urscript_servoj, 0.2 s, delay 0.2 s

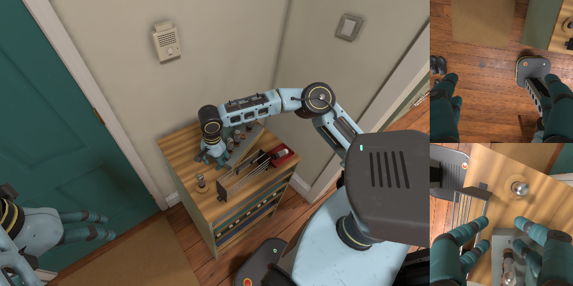R joints 123 4 -113 73 127 -83 46, 481 19 972, 0 -2 -100, 97 25 -1, 33, tips 19 -24 131, 19 25 131, -19 24 131, -19 -24 131. L joints -1 143 14 66 140 -115 86, 370 434 1227, 0 0 -100, 0 -100 0, 112, tips 19 66 131, 19 -66 131, -19 -66 131, -19 66 131. Torso joints 588. Base. Camera 142 282 1592, 50 -40 -77, -66 -75 -4
servoj([2.1447, 0.0705, -1.9786, 1.2824, 2.2152, -1.4549, 0.7992]) # right
rq_move(180) # right
set_thumb([0.019, -0.024, 0.131]) # right
set_index([0.019, 0.025, 0.131]) # right
set_middle([-0.019, 0.024, 0.131]) # right
set_ring([-0.019, -0.024, 0.131]) # right
servoj([-0.0258, 2.5027, 0.2359, 1.1563, 2.4364, -2.0122, 1.4945]) # left
rq_move(0) # left
set_thumb([0.019, 0.066, 0.131]) # left
set_index([0.019, -0.066, 0.131]) # left
set_middle([-0.019, -0.066, 0.131]) # left
set_ring([-0.019, 0.066, 0.131]) # left
set_torso([0.588])
set_base([0.000, 0.000, 0.0000])

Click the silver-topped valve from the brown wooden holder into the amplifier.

servoj([2.0991, -0.1217, -2.0502, 1.0577, 2.2944, -1.4174, 1.4148]) # right
servoj([-0.0247, 2.5020, 0.2356, 1.1594, 2.4371, -2.0110, 1.4964]) # left
set_base([0.000, 0.000, 0.0003])
